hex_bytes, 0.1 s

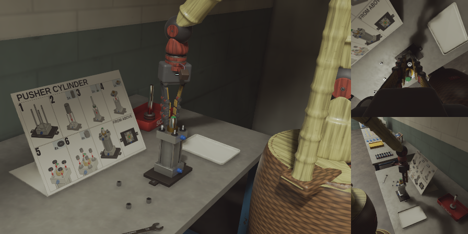R 24 460 1145, 0 100 0, 93 1 36, 18. Base. Camera 641, 3 37 93, 100 -9 0

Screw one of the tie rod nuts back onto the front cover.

8018107FE7FE8019C7DCA800800800
